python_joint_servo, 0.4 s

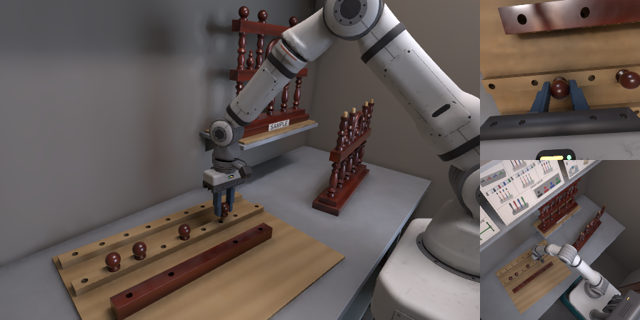R joints -15 41 102 0 37 22, 585 144 69, 0 0 -100, 12 99 0, 30. Torso joints 507. Base. Camera 94 684 494, 59 -72 -36, -76 -65 6
arm.servo_j([-0.267, 0.712, 1.783, 0.003, 0.644, 0.390])
arm.gripper.move(0.030)
torso.move(0.507)
base.move(0.000, 0.000, 0.000)

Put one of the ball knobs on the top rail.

arm.servo_j([-0.260, 0.526, 2.054, 0.003, 0.559, 0.382])
arm.gripper.move(0.000)
